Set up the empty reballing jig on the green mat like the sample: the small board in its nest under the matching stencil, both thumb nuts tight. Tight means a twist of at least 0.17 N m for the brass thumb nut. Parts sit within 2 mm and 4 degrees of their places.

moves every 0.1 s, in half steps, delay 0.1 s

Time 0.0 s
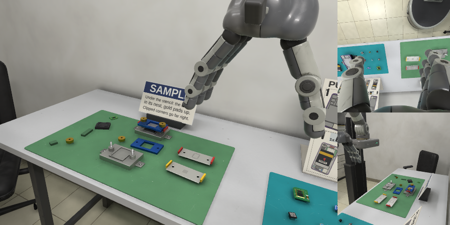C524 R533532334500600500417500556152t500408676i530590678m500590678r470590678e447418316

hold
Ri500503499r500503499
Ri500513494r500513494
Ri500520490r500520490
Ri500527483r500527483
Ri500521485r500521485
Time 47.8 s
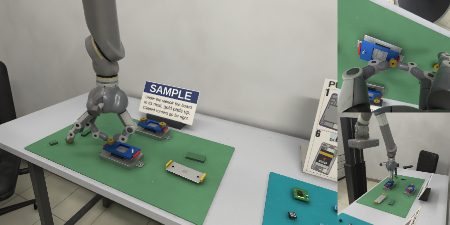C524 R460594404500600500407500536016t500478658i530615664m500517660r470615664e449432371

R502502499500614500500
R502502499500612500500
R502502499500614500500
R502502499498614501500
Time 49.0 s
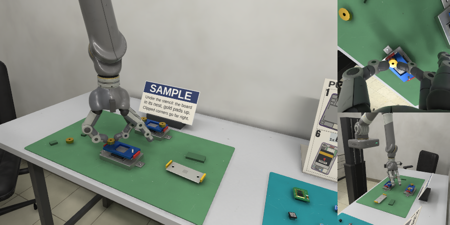C524 R461594404500600500599500514016t500478658i530615664m500517660r470615664e435431387

R499502498500612500500
R499502498500612500500
R497502499498612501500
R497502499498612501500
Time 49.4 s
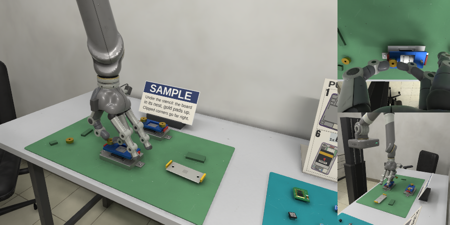C524 R461594403500600500575500433016t500478658i530615664m500517660r470615664e428432393

R497502499499612498500e467512533
R498502501499612498500
R498502501500612500500
R498504501500612500500
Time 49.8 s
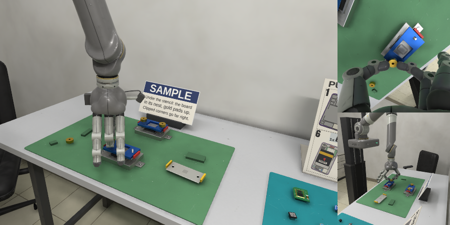C524 R460594403500600500497500400016t500478658i530615664m500517660r470615664e420434401

R498502501500604500500
R501502502500564500500
hold
hold
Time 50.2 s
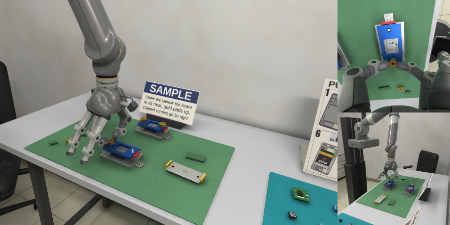C524 R460594403500600500440500420016t500478658i530615664m500517660r470615664e414437406

hold
R501502502500496500500t500504498i500503497m500494497r500502498
R501502502500492500500t500499500i500501500m500499500r500501500
R501502502500482500500t500498500i500499501m500501500r500499500
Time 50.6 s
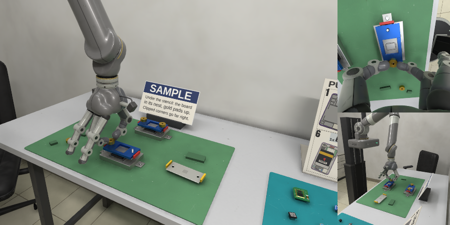C524 R460594403500600500440500420016t500478658i530616664m500517660r470615664e414437406

R501502502500466500500t500497500m500503500r500499501
R503502501500432500500i500498501
R502502499500400500500m500502500
R502500499500388500500
